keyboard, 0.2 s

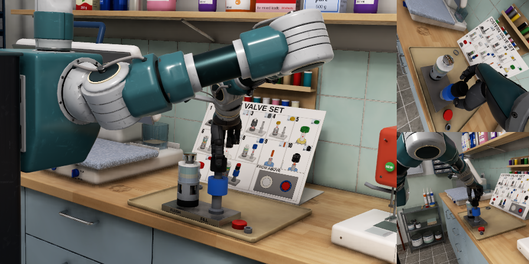R 64 302 1348, 1 100 0, 0 0 100, 52, tips 15 13 124, 24 79 125, 7 80 125, -10 40 66, -21 39 59. Base. Camera 469, 1 17 99, 100 -4 0

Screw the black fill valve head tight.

> a1
